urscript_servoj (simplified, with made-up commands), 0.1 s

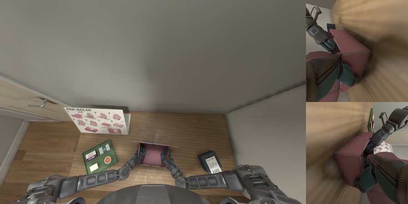R joints 6 41 -108 96 -72 -59 44, 130 -114 47, 74 -19 -65, 15 98 -11, 9, tips 12 35 122, 21 61 124, 4 58 122, -13 63 122. L joints -5 43 -85 94 -74 -33 27, 155 111 22, 75 8 -66, 10 97 23, 4, tips 12 -41 123, 20 -61 123, 4 -60 124, -12 -61 122. Torso joints 713. Base. Head 0 69. Camera 216 0 951, 36 0 -93, 0 -100 0
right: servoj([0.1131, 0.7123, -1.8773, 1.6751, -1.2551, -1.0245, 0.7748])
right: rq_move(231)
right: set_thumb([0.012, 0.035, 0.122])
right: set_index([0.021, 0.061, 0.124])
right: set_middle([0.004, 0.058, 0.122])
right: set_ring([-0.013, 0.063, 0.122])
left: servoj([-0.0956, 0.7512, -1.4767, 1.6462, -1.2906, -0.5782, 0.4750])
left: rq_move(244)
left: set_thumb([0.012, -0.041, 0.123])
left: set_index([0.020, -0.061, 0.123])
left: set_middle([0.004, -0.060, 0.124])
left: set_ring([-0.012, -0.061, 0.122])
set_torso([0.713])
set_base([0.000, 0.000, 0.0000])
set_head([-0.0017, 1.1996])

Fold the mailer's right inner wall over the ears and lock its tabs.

right: servoj([0.1104, 0.7074, -1.8791, 1.6631, -1.2515, -1.0249, 0.7549])
right: rq_move(255)
right: set_thumb([0.020, 0.068, 0.107])
right: set_index([0.020, 0.043, 0.117])
right: set_middle([0.005, 0.050, 0.119])
right: set_ring([-0.013, 0.059, 0.122])
left: servoj([-0.0987, 0.7354, -1.4821, 1.5989, -1.3925, -0.6016, 0.5398])
left: rq_move(255)
left: set_thumb([0.020, -0.075, 0.104])
left: set_index([0.020, -0.047, 0.118])
left: set_middle([0.004, -0.051, 0.121])
set_torso([0.712])
set_base([0.000, 0.000, 0.0002])
set_head([-0.0007, 1.1996])
